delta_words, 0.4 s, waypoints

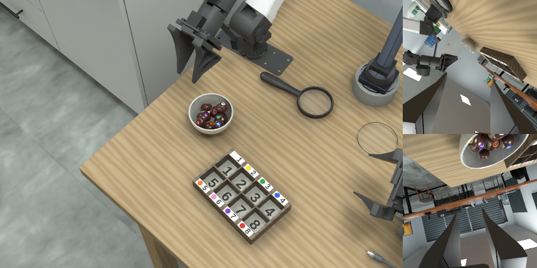R -70 958 716, -55 49 -68, 75 -9 -66, 40. L 275 976 475, -79 27 55, -39 48 -79, 75. Camera 1093, -4 86 51, 100 4 0

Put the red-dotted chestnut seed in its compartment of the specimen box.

R right 22 down 19 near 28 tipaway 9 cw 9 tipright 14 close 5
